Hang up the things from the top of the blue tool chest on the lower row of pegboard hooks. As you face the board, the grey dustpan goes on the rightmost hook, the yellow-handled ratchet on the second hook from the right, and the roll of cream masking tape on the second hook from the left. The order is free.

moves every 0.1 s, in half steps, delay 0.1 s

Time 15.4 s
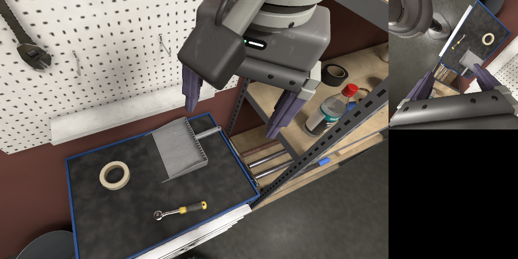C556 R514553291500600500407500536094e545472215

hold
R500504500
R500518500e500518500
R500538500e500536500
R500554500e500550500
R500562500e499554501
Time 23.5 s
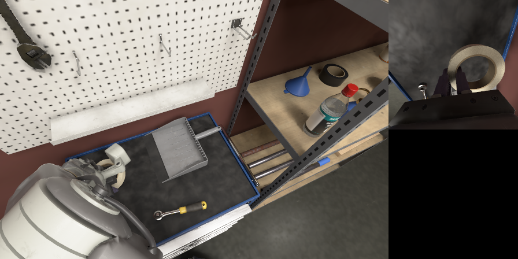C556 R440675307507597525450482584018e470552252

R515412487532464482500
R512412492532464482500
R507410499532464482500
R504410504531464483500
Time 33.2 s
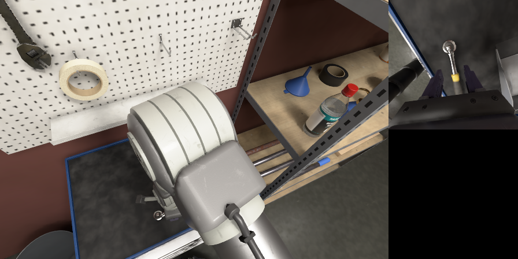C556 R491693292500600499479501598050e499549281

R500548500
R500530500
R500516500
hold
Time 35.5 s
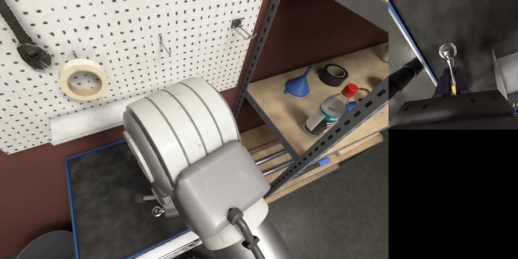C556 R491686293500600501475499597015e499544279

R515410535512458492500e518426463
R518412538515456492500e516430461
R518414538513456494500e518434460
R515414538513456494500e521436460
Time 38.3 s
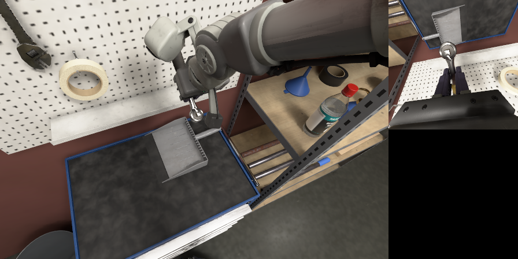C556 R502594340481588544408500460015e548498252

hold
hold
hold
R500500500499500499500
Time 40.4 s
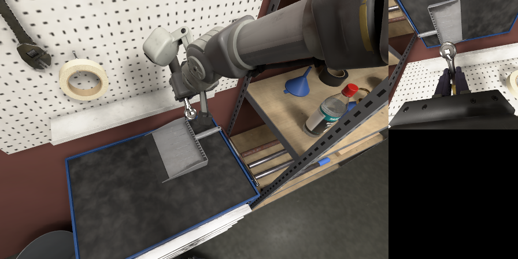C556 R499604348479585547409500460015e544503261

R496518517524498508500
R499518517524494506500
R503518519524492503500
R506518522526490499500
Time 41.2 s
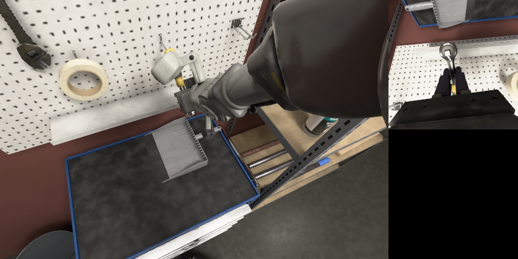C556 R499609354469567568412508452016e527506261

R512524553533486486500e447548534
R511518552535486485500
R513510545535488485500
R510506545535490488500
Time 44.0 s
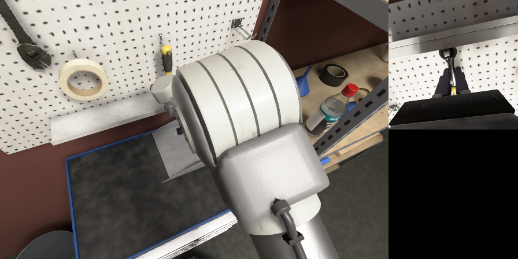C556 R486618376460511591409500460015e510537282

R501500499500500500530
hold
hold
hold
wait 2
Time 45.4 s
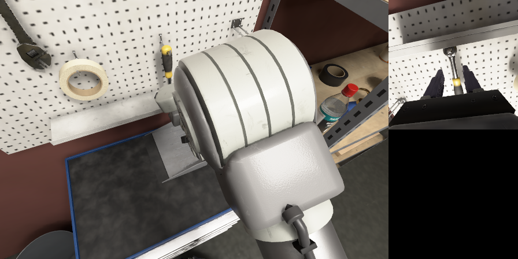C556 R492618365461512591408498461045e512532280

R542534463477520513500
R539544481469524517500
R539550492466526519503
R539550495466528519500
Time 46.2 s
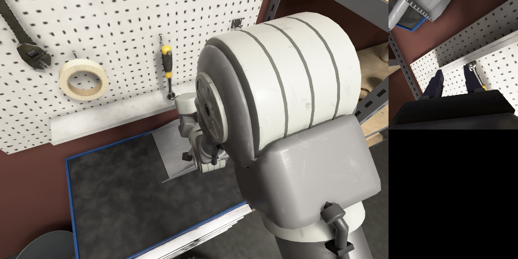C556 R504633360481538591404472492048e516530280

R539550492463528519500
R536550492465526518500
R536552492465526518503
R535552491466526519500
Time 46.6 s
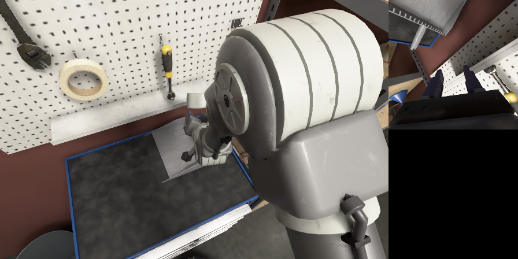C556 R510641359490555583408462514048e520529282

R536550489466528519500
R535550491466528519500
R533548489463528519500
R533550489463528519500
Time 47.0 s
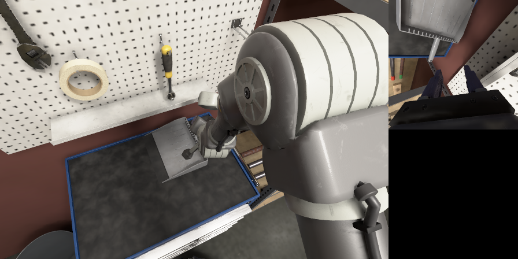C556 R516650357495569572417457536051e524531284

R533550489463526519500
R533548489465526518500
R532546491466526519500
R530548489466528519500
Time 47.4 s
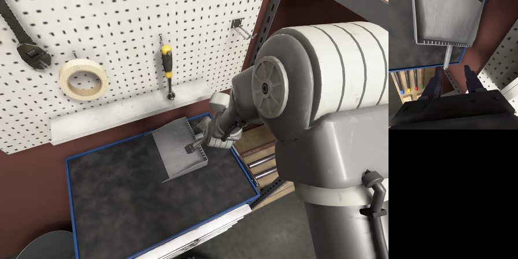C556 R522659356497583556430459558051e530533287

R532548488466528519500
R529548488465528518500
R529546490465526518500
R524546494468524518500
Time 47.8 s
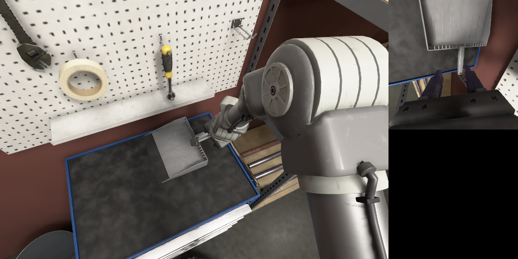C556 R527669354495593536447467578051e535540292

R516546509472522517500
R502548533477518513500
R485548559485512508500
R470548580493506504500
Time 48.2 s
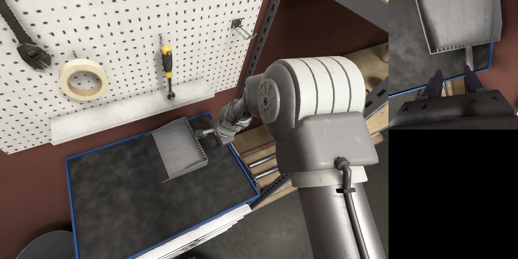C556 R529677358490597523459475588051e536551296

R465542582
R469530568
R480518544
R489508523
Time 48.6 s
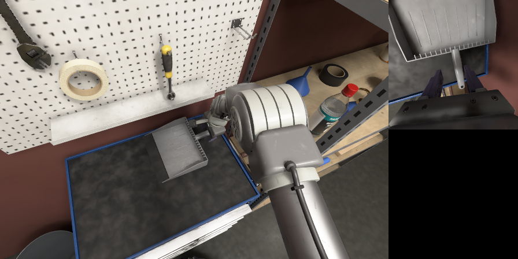C556 R524683369490597521460477589051e531563298

hold
hold
hold
hold
R490510501499500499500
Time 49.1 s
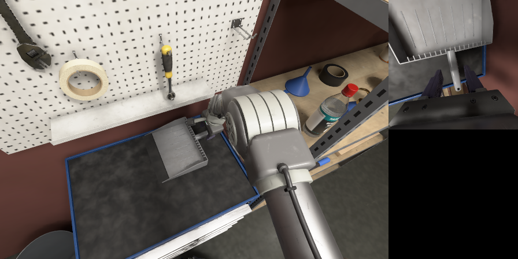C556 R523683371490597522460476588051e530566299

R480524502497502500500
R467544502496502498500
R463558506495502497500
R468562507
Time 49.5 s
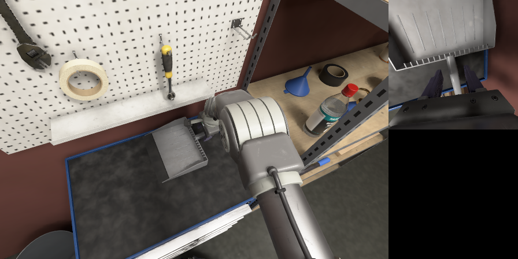C556 R520688372491598520461478589051e528571299

R480556507
R488544505
R493532504
R494520502
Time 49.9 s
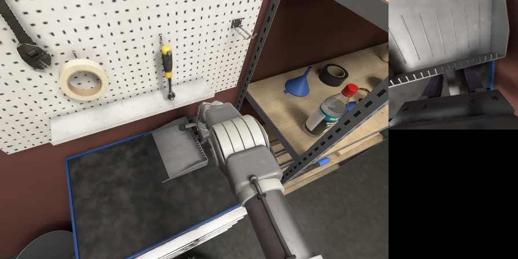C556 R516697373492598518461480590051e525583298

R496512501
R497506500
hold
hold
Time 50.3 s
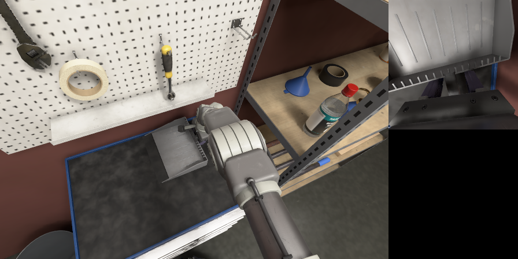C556 R515700373492598519461480590051e525587298

R500500500500500500460
R500500500500500500460
R500500500500500500460
hold
R500498500500500500469
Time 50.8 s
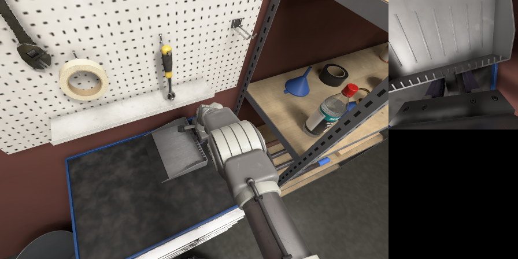C556 R515700373492598519461480590031e525587298

hold
R500498500
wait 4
R505482490
R510462478504500502500
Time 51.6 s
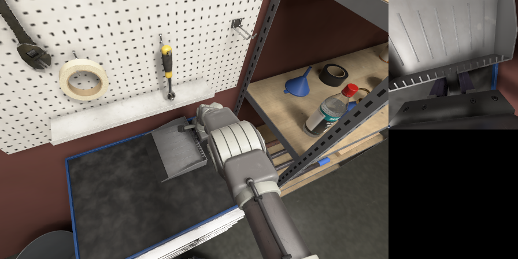C556 R515700373492598518460480590029e525588298

R520440456508494503500
R528426435514486504500
R535420418521476505500
R537418409527470506500
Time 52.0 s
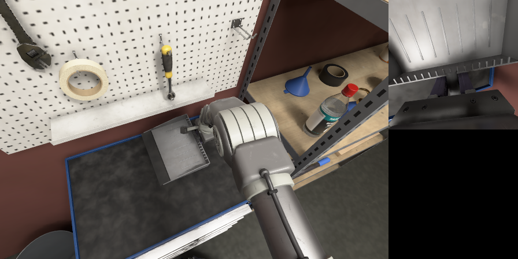C556 R518692367490597523458476588026e527571299

R535418410528466507500
R532416415528464507500
R527414428527464506500
R525412441524462503500
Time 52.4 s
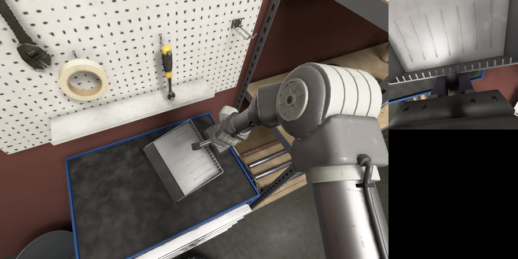C556 R525679352483592536444461573026e550549296

R524410457523462499500
R523410472520462493500
R520410490519464488500
R518410503518464484500
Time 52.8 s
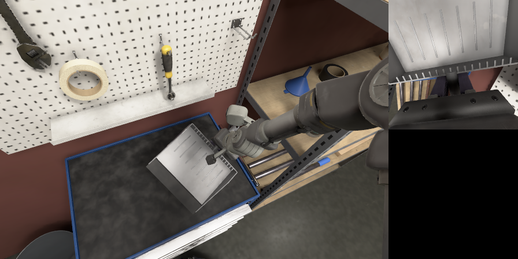C556 R530662344476586545427453550026e569534287

R513408512515464481500
R515406516515464478500
R514404519515462478500
R514404519517462477500
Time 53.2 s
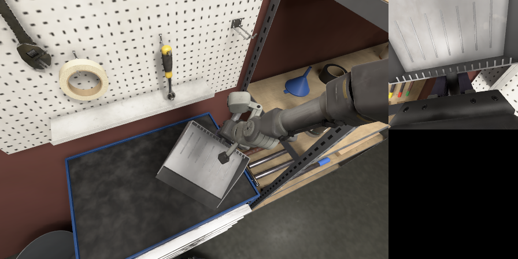C556 R532648345475584548414458530026e568525281

R514404522517464477500
R514406522517464477500
R513406521515464478500
R514406519515464478500
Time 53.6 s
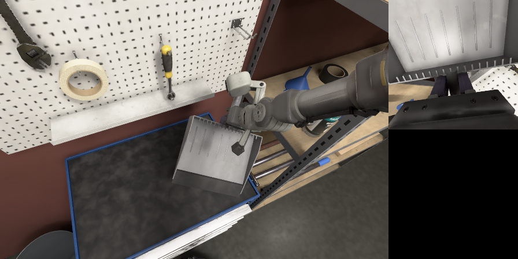C556 R534632349476583551405469506026e567515273

R514404519515464478500
R516404521517464477500
R514404522517464477500
R516408521515464478500
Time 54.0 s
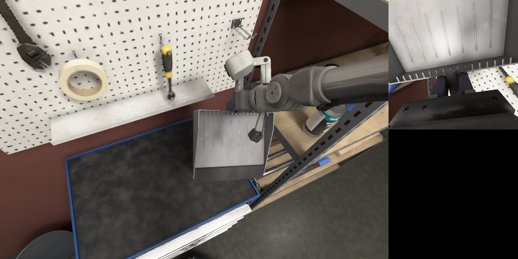C556 R537616352476581554403484482026e569509264

R527414530508468479500
R540424539498474480500
R556440557488484484500e542526514
R565460568481494488500
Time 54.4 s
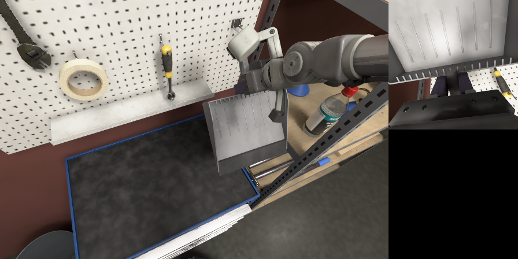C556 R542600358477582552408499461026e576507259

R562484570485498492500
R550502565490500495500
R533512549
R518510532
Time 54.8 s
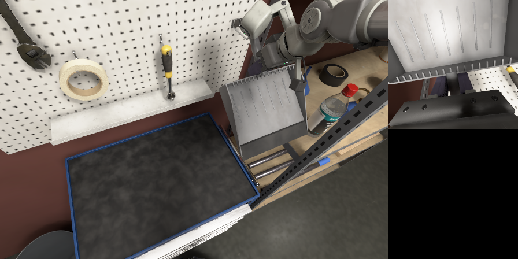C556 R551597369480587545409500460026e579514266

R507506517
hold
hold
hold
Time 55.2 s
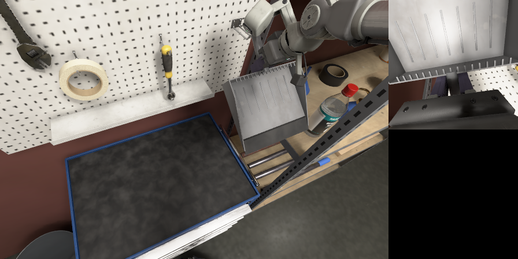C556 R554599373481587545408500460026e580518269

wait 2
R500500497497500500500
R500502497496500498500
R500506500493500498500
R497510503
R497516505496500498500
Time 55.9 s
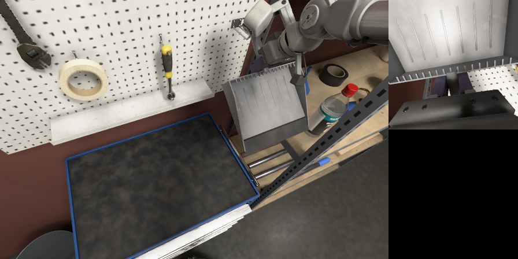C556 R554600373481588543408500460026e580518270

R495518507
R495518507
R494518508
R497518508
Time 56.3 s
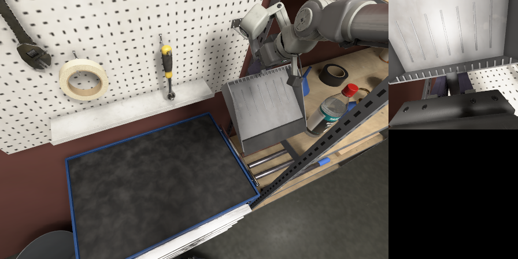C556 R553603374481589542408500460026e579520272

R497516508
R497512505
R497508503
hold
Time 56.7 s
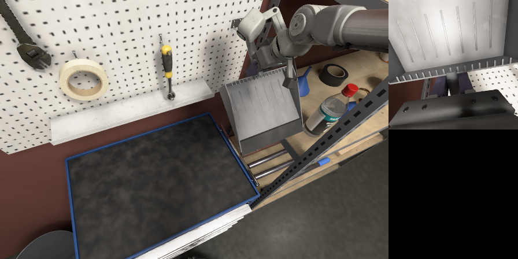C556 R552606376481589542408500460026e579522275

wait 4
R500500497
hold
hold
R499504501501500501500
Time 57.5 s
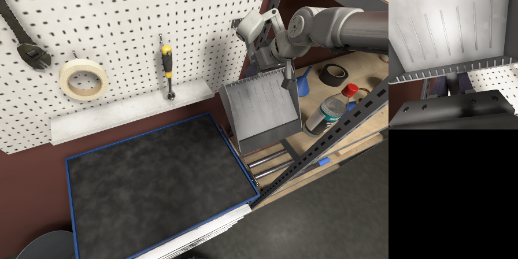C556 R552607376481589543408500460026e579523275

R495508507507500502500
R492512512514500506500
R492514515518500508500
R490516519521500508500
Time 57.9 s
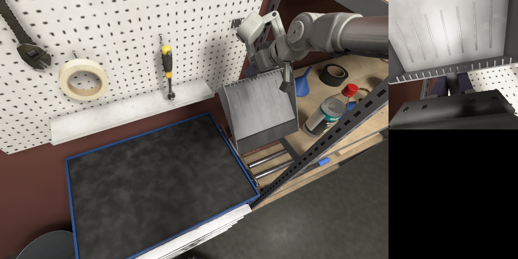C556 R551608378479586547408500460026e580523274

R492516521522500510500
R492516524522500510500
R492514524522500510500
R489514523522500510500
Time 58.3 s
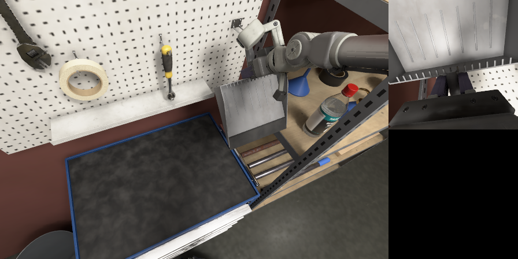C556 R550610381474576560408500460026e584525274

R489512523522500510500
R487510525523500511500
R489510526523500511500
R489508526525500510500
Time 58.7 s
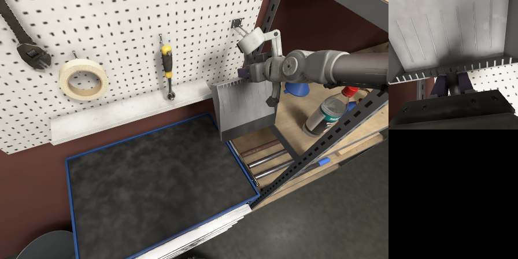C556 R548612386469564571408500460026e588530276

R489506526525500510500
R489504526522500510500
R490504525522500510500
R492502521518500508500
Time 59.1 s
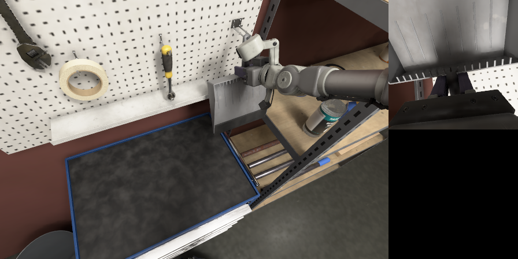C556 R546613390465550580408500460026e592537278

R494500514512500505500
hold
R498500504
hold
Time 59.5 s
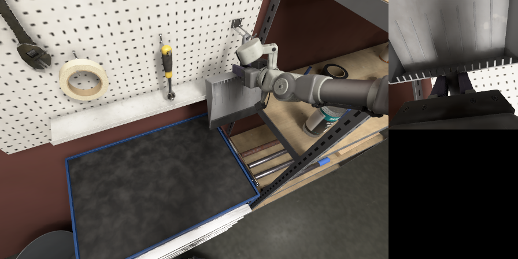C556 R545614393463541583409500459026e594543279

hold
hold
R500500503501502501532
hold
hold
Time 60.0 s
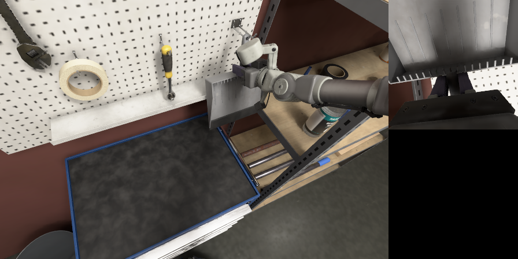C556 R545613393463541583409500459026e595543279

hold
hold
R501502499
R502498493
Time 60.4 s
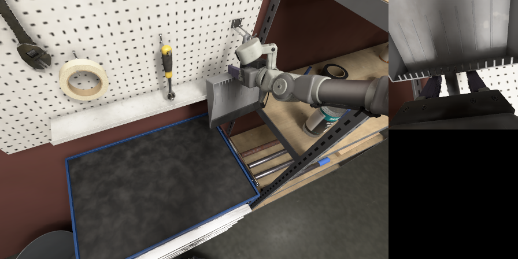C556 R544614393463540584408500460058e594543279

R505492485500500500500
R512484471
R518472454
R518464436
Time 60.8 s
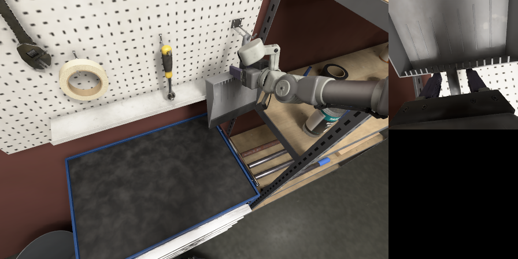C556 R546612390463540584408500460058e595541278

R516458422
R510456411
R504454405
R500458412
